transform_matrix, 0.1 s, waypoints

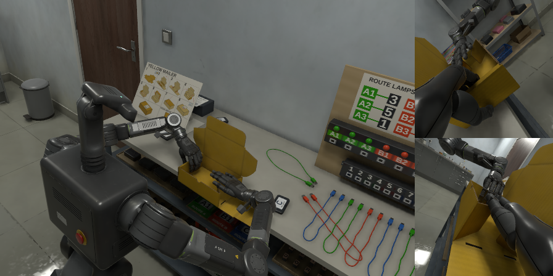R 500 -117 856, -3 58 -82, 20 80 56, 28, tips 49 106 75, 27 144 97, 4 154 102, -17 142 101, -40 123 85. L 520 84 885, -5 -25 -97, 18 95 -25, 21, tips 15 -29 124, 21 -64 126, 4 -65 125, -13 -65 122, -27 -67 109. Base. Camera -365 -675 1805, 67 51 -54, 64 -77 7
right matrix: -0.979 0.200 -0.028 0.500 0.148 0.804 0.576 -0.117 0.138 0.560 -0.817 0.856; gripper: 0.028; thumb: 0.049 0.106 0.075; index: 0.027 0.144 0.097; middle: 0.004 0.154 0.102; ring: -0.017 0.142 0.101; little: -0.040 0.123 0.085
left matrix: -0.983 0.176 -0.049 0.520 0.183 0.952 -0.247 0.084 0.003 -0.252 -0.968 0.885; gripper: 0.021; thumb: 0.015 -0.029 0.124; index: 0.021 -0.064 0.126; middle: 0.004 -0.065 0.125; ring: -0.013 -0.065 0.122; little: -0.027 -0.067 0.109
base: 0.000 0.000 0.000

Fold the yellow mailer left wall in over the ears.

right matrix: -0.978 0.205 -0.038 0.499 0.146 0.804 0.577 -0.118 0.148 0.559 -0.816 0.848; gripper: 0.029; thumb: 0.052 0.104 0.076; index: 0.027 0.143 0.098; ring: -0.018 0.145 0.097; little: -0.040 0.122 0.086
left matrix: -0.994 0.105 -0.018 0.521 0.107 0.982 -0.159 0.085 0.001 -0.160 -0.987 0.923; gripper: 0.018; thumb: 0.015 -0.031 0.124; index: 0.021 -0.063 0.125; middle: 0.004 -0.063 0.124; little: -0.027 -0.066 0.109
